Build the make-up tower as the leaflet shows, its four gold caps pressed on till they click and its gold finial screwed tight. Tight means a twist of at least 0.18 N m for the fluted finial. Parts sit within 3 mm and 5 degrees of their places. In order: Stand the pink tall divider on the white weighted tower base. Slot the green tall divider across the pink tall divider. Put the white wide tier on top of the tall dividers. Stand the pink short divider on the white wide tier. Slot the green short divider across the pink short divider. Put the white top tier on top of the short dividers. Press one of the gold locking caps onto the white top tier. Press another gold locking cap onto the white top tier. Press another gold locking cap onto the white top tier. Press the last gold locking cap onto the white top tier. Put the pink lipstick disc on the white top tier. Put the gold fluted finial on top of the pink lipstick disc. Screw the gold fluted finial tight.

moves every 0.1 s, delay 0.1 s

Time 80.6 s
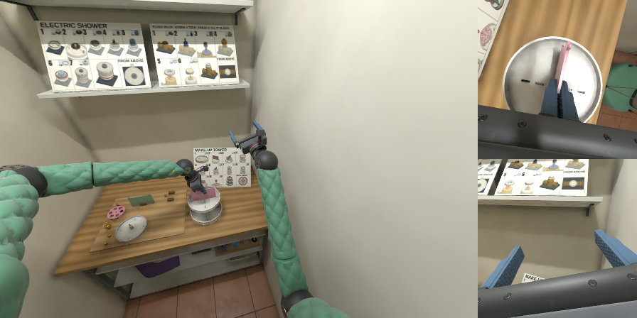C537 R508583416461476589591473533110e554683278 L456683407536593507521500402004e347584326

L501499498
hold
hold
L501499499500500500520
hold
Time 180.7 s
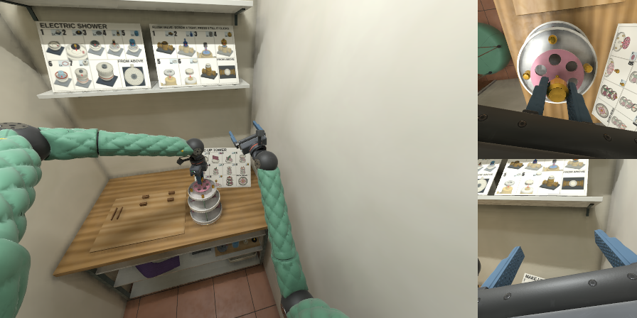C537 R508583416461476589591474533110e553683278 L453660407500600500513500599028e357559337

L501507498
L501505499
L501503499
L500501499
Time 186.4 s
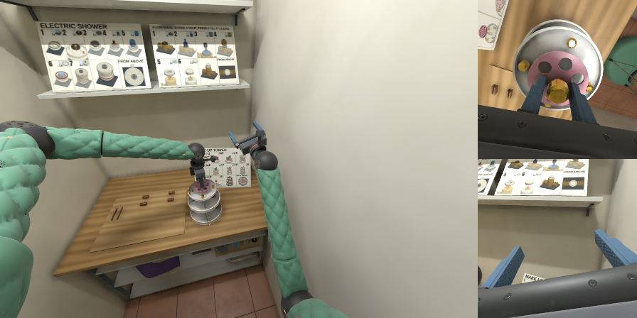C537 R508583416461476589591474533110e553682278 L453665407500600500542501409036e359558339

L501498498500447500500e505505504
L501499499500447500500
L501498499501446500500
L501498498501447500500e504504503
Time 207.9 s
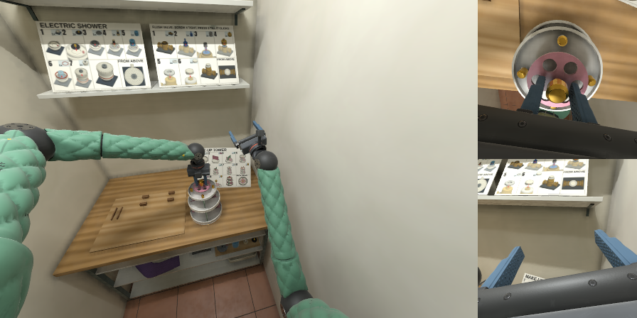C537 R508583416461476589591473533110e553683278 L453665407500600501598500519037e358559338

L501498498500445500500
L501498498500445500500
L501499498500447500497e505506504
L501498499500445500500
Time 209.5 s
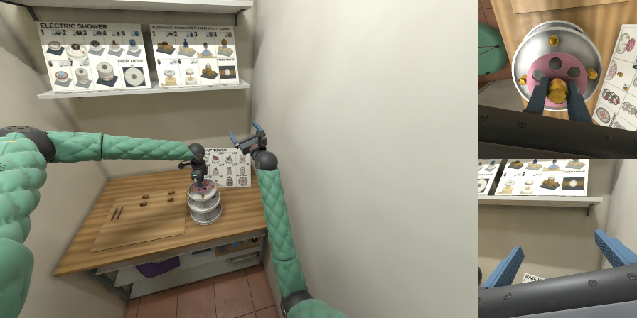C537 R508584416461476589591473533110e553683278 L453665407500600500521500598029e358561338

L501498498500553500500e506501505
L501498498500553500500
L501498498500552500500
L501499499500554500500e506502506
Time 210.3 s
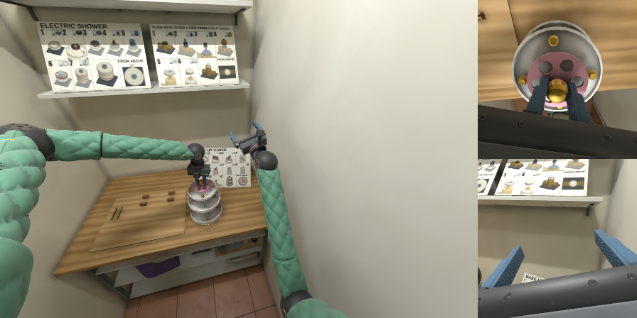C537 R508584416461476589591474533110e553683278 L453665407500600501595500468029e358559338

Re501499504 L501499499500553501500e507500505
L501499499500554501500
L501499499500552501500
L500499499500554501500e505501504
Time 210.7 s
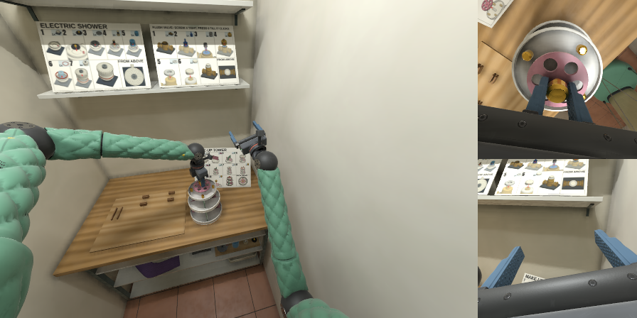C537 R508584416461476589591473533110e553683278 L453665407500600501552500414029e358558339

L500499499500553501500
L501499499500552501500
Re500499504 L501499498500552501500e506502505
L501499498500554501500
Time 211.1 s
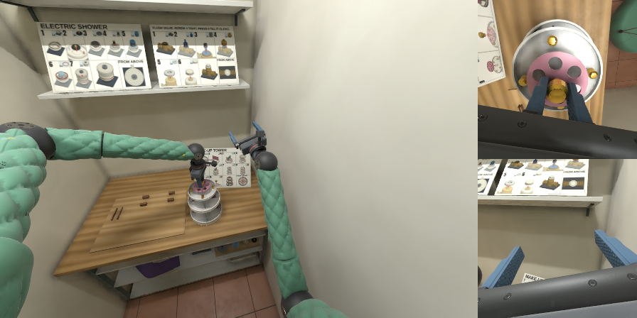C537 R508584416461476589591473533110e553683278 L453666407500600500476500403029e359559339

L502499499500554501500e505501504
L502499499500554500500
L501499498500554500500e505501504
L501499498500553501500
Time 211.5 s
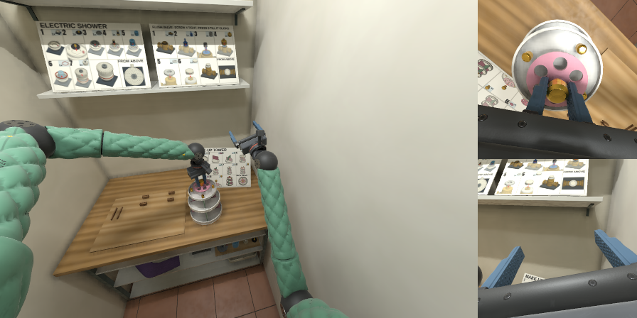C537 R508583416461476589591474533110e553683278 L453665407500600500413500450029e359557339

L501500499500554501500
L501500499500554500500e505503504
L501500498500551500500
L501499498500533500500
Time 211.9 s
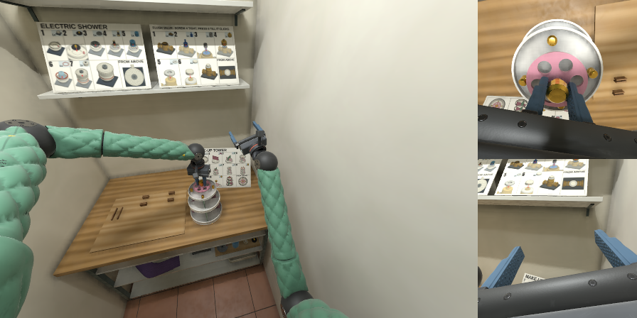C537 R508584416461476589591474533110e553683278 L453666407500600500406500533029e359557340

hold
L501499499500503500500
hold
hold
L501499499500498501500
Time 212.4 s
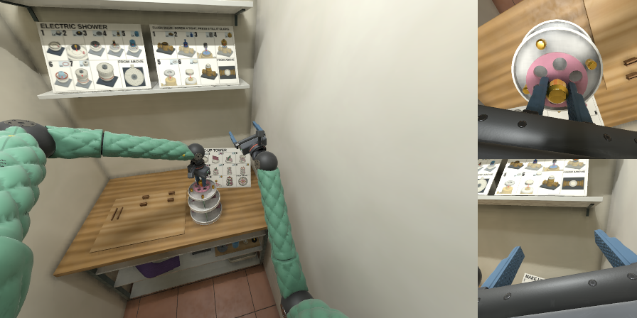C537 R508584416461476589591473533110e553683278 L453666407500600500410500543029e359557339

L501499499500496501500
L501499499500496500500
L500499498
hold
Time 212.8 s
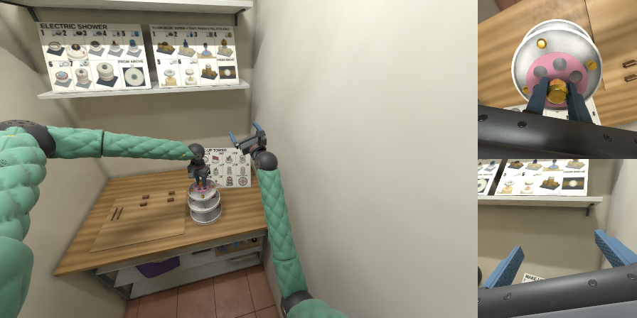C537 R508584416461476589591474533110e553683277 L453666407500600500408500539029e359557339

hold
L501499499500500501515
hold
hold
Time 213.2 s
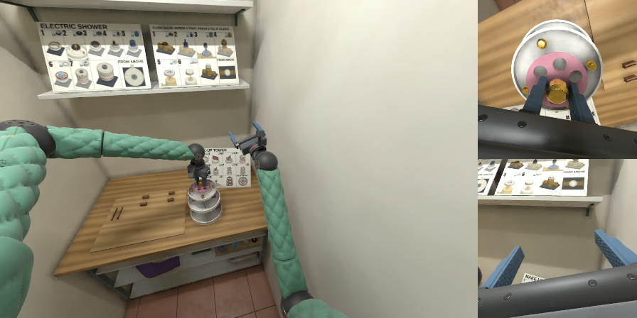C537 R508584416461476589591473533110e553683278 L453666407500600500408500539043e359557339

hold
L501496498
L501486498
L501474498501500500504e501490500
Re502499506 L501462495
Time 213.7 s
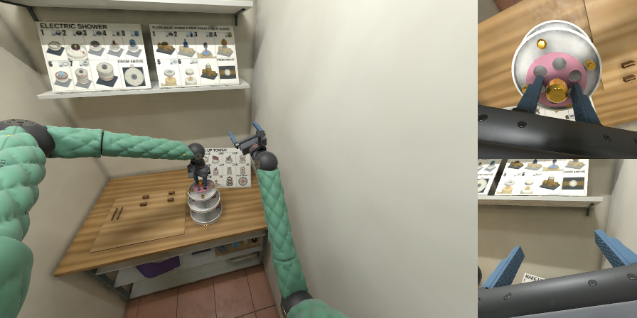C537 R508584416461476589591474533110e553683277 L453664406499600500408499539044e359556339

L501456490503500500511
L500462478507500499500
L499476465510500499510
L499484458511500500500
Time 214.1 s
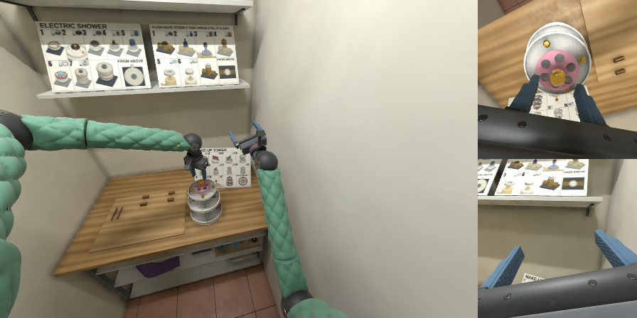C537 R508584416461476589591474533110e553683277 L452647400500600508408497539063e350547330

L500489458512500500505
L500492463511500499500
L501493472508500499500
L502495484504500500500
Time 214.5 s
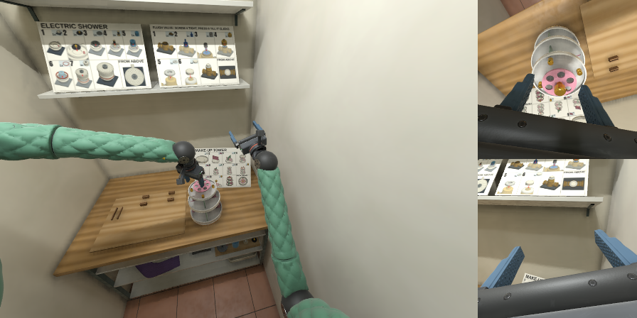C537 R508583416461476589591473533110e554683278 L451643386501597523408492538070e343548323

hold
L502499499
hold
hold
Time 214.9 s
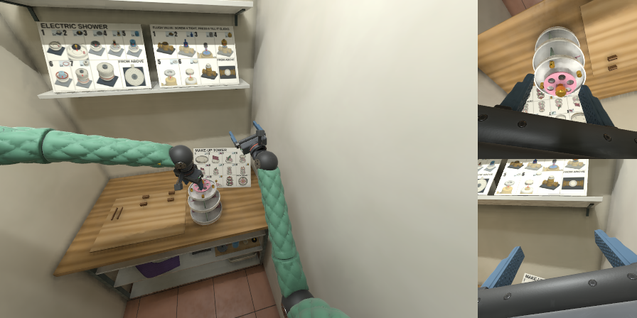C537 R508584417461476589591474533110e554683278 L452642382502596527408491538070e341548321

hold
L500498497
L500498497
hold
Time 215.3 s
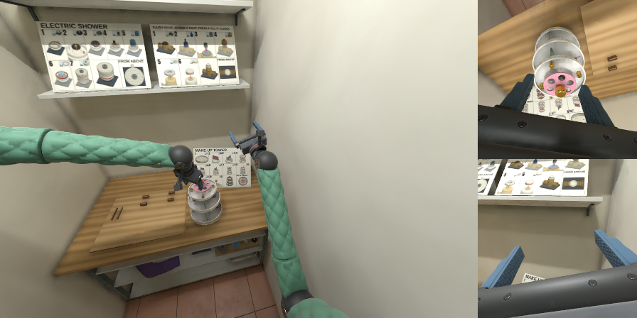C537 R508584416461476589591473533110e554683278 L451642381502596527408491538070e341548321

hold
L501499499
hold
hold
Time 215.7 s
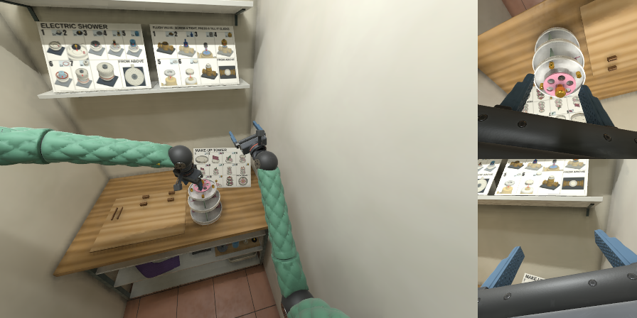C537 R508584416461476589591474533110e554683278 L451642381502596527408491538070e340548321

hold
hold
hold
hold
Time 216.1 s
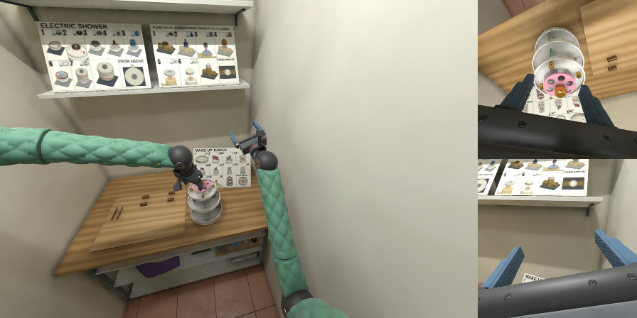C537 R508584416461476589591473533110e554683278 L451642381502596527408491538070e340548321

done
